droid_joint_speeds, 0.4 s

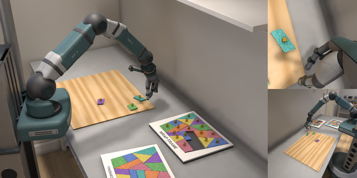R joints -34 50 87 24 -18, 548 335 55, -13 -32 -94, 61 72 -33, 12, tips 17 14 125, 21 43 117, 5 40 64. Torso joints 628. Base. Camera 302 -1335 985, 8 88 -46, 99 -11 -4

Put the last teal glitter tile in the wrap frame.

[-0.29, 0.11, -0.15, 0.02, 0.08, 0.87, 0.000, 0.000, 0.000, 0.000, 0.000, 0.000, 0.000, 0.000, 0.000, 0.000, 0.000, 0.000, 0.000]
